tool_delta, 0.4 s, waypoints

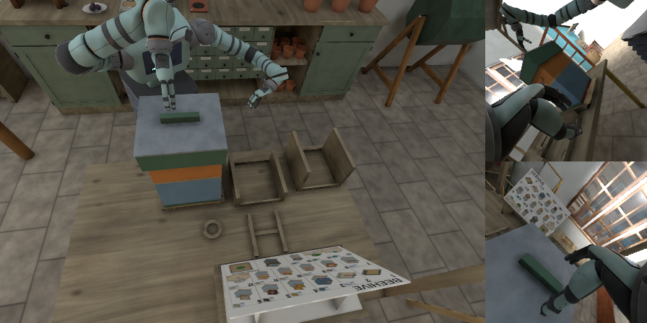R -168 474 548, 0 100 -1, 14 -1 -99, 81, tips 13 -9 103, 20 86 105, 5 89 105. L 117 811 891, -32 88 -36, 59 48 65, 37, tips 12 -14 104, 20 -64 105, 5 -64 105. Base. Camera 985, 7 82 57, 100 -8 0

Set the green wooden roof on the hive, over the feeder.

R439435491500500500500t500498499i500504499m500501500 L501499500500500500500t500500500i500501500m500500500 B500500500
